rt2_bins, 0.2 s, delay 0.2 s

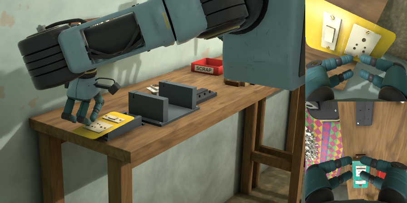R 394 -432 144, 0 0 -100, 100 0 0, 14, tips 19 -15 109, 19 15 109, -19 15 109, -19 -15 110. L 487 155 26, 11 -3 -99, -34 94 -7, 12, tips 19 14 109, 19 -14 109, -19 -14 109, -19 14 109. Base. Camera -313 898 434, 59 -75 -31, -79 -62 0

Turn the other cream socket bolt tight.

0 128 128 128 128 128 128 224 128 128 128 128 128 128 128 128 128 128 128 128 127 128 128 128 128 128 252 128 128 128 128 128 128 128 128 128 128 128 128 128 128 128
